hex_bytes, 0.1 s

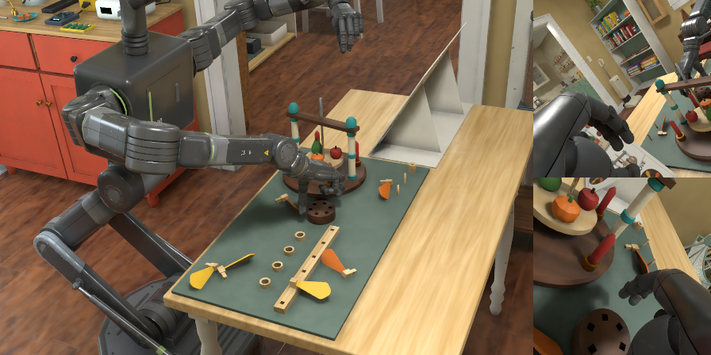R 55 895 1366, 6 100 4, 83 -8 55, 89, tips 15 -5 125, 24 98 126, 6 99 125, -10 40 66, -22 39 59. L 166 695 1839, 1 85 -52, -19 51 84, 21, tips 15 -29 125, 24 -64 125, 6 -65 125, -10 -40 66, -21 -39 60. Base. Camera 955, -4 52 86, 100 8 0

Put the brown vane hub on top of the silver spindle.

806801834800800800149800800800800800800800800800800800800800800800800800800800800800C87800800800800800800800800800800800800800800800800800800
